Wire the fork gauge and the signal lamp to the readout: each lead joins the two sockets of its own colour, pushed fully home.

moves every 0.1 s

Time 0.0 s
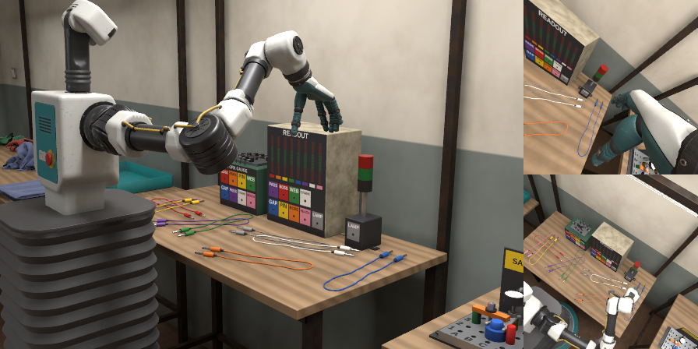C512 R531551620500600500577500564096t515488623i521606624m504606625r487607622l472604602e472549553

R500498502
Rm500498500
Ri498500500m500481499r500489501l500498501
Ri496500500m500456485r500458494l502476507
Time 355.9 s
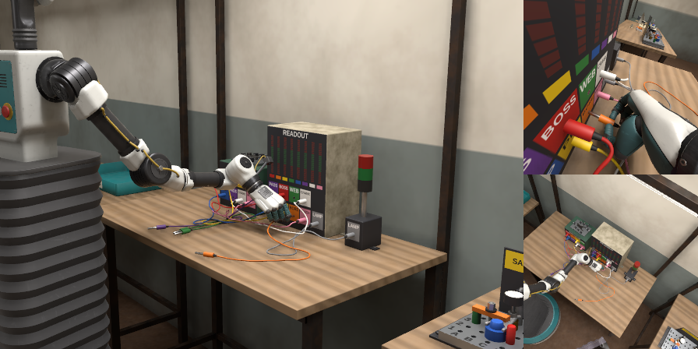C512 R517639715532591526562500422002t519534606i518557608m507546563r490543556l478542551e418588679

R503498498
hold
Rt501509496i502491495
Rt501511495i502490494
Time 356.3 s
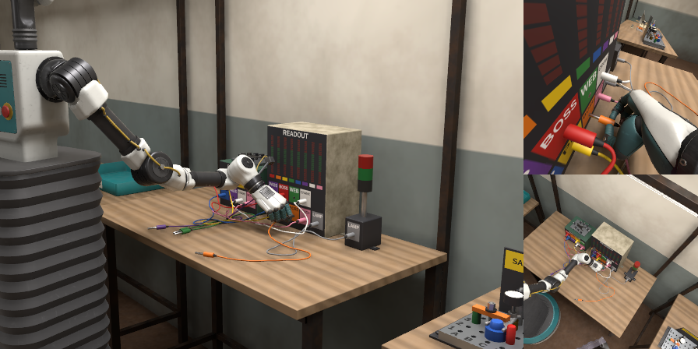C512 R518639715532591526562500422002t518534606i519557608m507546563r490543556l478542551e419588680

Rt502512494i503488493
Rt501511494i502489494
R500498501501501499500t501512493i503488493
R501498503502501498500t501515492i503486491
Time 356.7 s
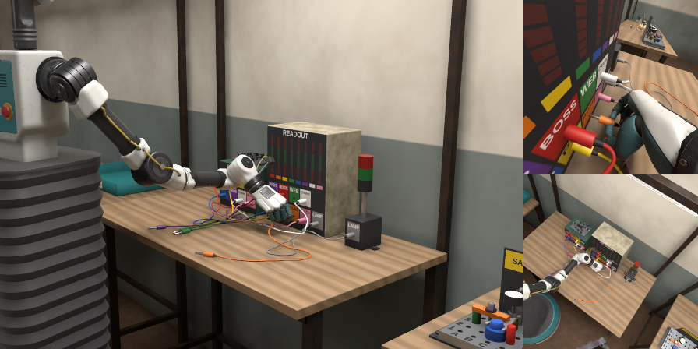C512 R519639715532591526562500422002t518534606i518557608m507546563r490543556l478542551e419588680

R502498506503501496500i503487492
R504498507504502494500t502512494i503488493
R506497509505502493500t502515492i503485491
R507497511505502494500t503518490i504483489
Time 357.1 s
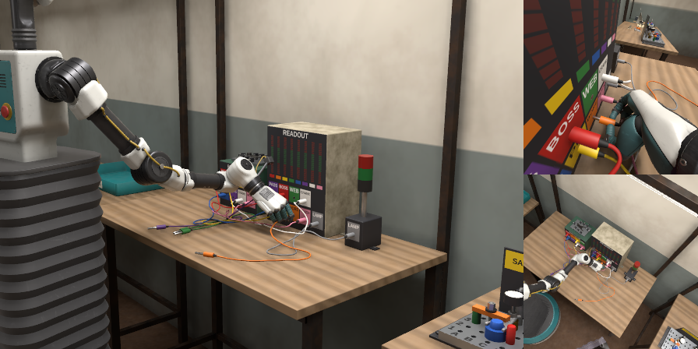C512 R520639716539588529560500420002t517534606i518557608m507546563r490543556l478542551e419587681

R507498511504501495500t504520487i505481486
R509497512t505522486i505478484
R510497513502500498500t506524484i506476482
R511497515t507525483i506475480
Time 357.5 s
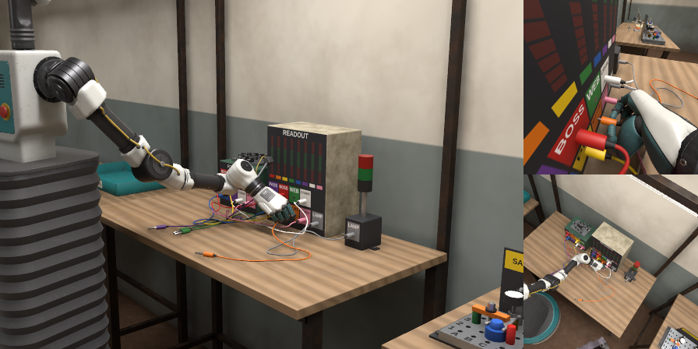C512 R522639718544584532558500419001t514535605i518557608m507546563r490543556l478542551e420586683

R509497513t507526482i506474480
R507497511
R507497510
R507497510
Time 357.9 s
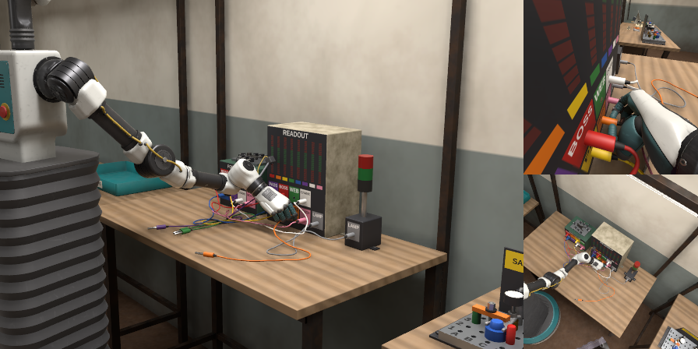C512 R524639720544584531558500418001t514536605i518558608m507546563r490543556l478542551e421583686

hold
hold
R502497505t508524485i506474481m500499500r500500501
R498497501t506514492i503484489m500498504r500498503l500500502
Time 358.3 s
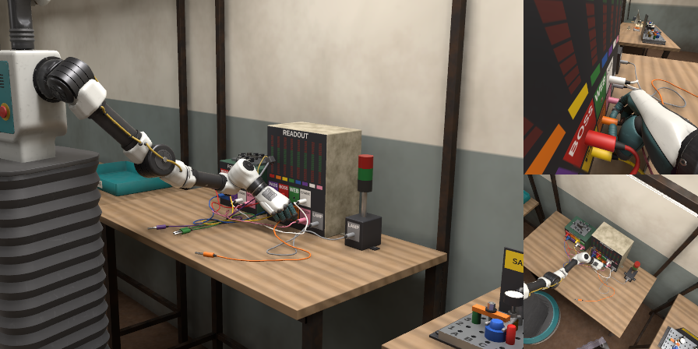C512 R524639720545584532558500418000t513536605i518558608m507545563r490543556l478542551e421584685

R498498500t505499499i501499497m500499506r500498507l501497504
Rt503492502i498508499m500499509r500498505l500499505
Rt503490503i498509500m500499507r500499503l500499504
R498497501i498508501m500500505r500500502
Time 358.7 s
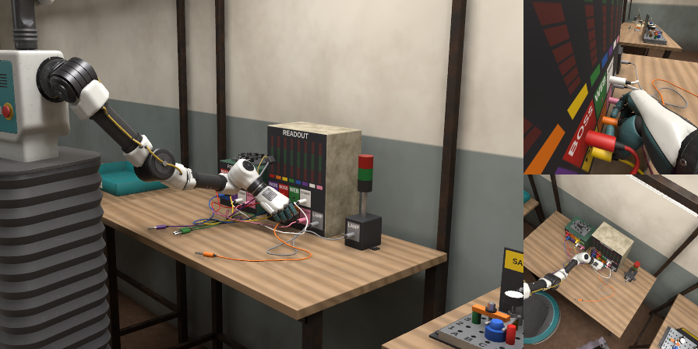C512 R524639720545584532558500419007t517532606i518565607m507543572r490541562l478540556e420586684

Rt501493501i500502500r500500502l500500502
Ri500499500r500500502
R495498501t500494501r500500502l500500502
R488494494
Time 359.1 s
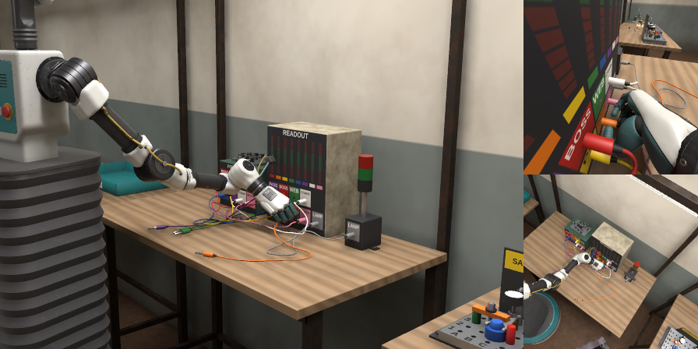C512 R524639719544584532558500419011t518529606i517567607m507544574r490541564l478540558e420586683

R479489486t499494501r500500502l501500501
R470485477t498495501r500499501l501499501
R465481471t499500500
R463477468500499500500t500503500
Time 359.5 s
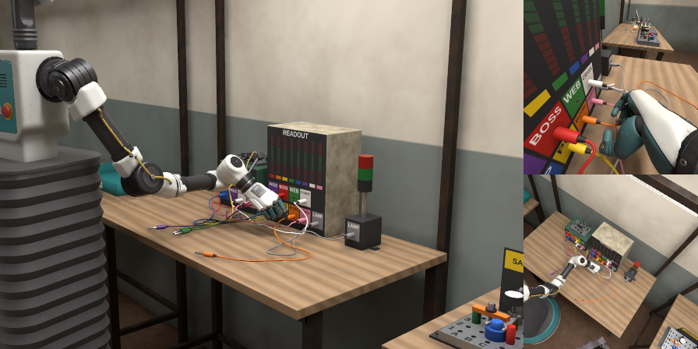C512 R513633711545583532558500419016t517524607i517566608m507544574r490540566l479539560e412595668

R461472468499497501500t500504499
R464476472498489505500
R470486480496478509500
R476494487494469512500
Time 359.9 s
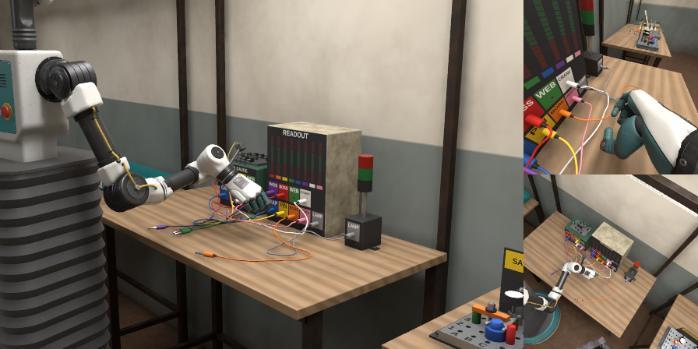C512 R498625700534587536571502429012t517528606i517566608m507544574r490540566l479539560e407597645

R479499492492465513500
R480500494492464512500
R481501494493464510500
R482501494495464509500
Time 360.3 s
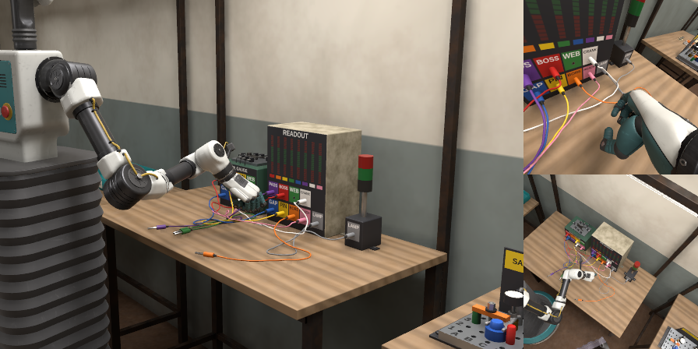C512 R489626697500594535595510472012t517528606i517566608m507544574r490540566l479539560e414587624

R482501494496463509500
R483501495497463509500
R484501496498464508500
R484501496499465507500
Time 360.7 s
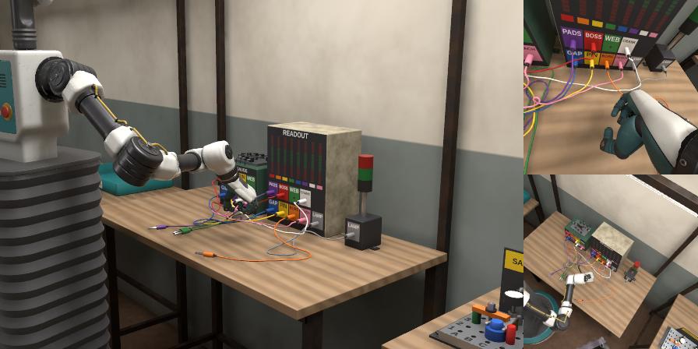C512 R481627694473594523595522523012t517528606i517566608m507544574r490540566l479539560e425566610

R485501496500465506500
R486500496501467505500
R487500496503468505500
R487501496504469505500
